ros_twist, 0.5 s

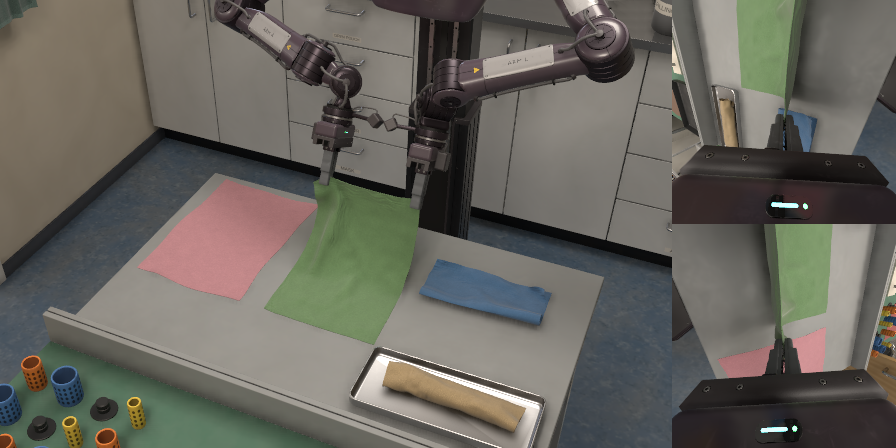R 414 -91 999, 49 0 -87, 87 0 49, 2. L 415 114 999, 50 0 -87, -87 0 -50, 2. Base. Camera 1770 570 2069, -71 -33 -62, -42 91 -1

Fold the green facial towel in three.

right_twist: {linear: {x: -0.091, y: -0.002, z: -0.060}, angular: {x: 0.00, y: 0.21, z: 0.00}}
right_gripper: {position: 0.000}
left_twist: {linear: {x: -0.091, y: -0.003, z: -0.060}, angular: {x: 0.00, y: 0.20, z: 0.00}}
left_gripper: {position: 0.000}
cmd_vel: {linear: {x: 0.000, y: 0.000}, angular: {z: 0.000}}
